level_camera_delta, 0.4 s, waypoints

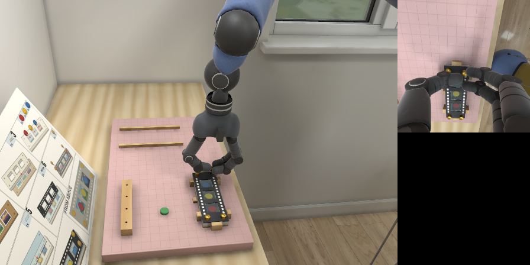R 68 580 716, 0 100 0, 99 0 15, 1, tips 0 -13 158, 15 13 161, -15 7 158. Camera 1502, 3 55 84, 100 -6 0

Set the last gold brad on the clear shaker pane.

R500509499500500500499t500503499i500492495m500500500
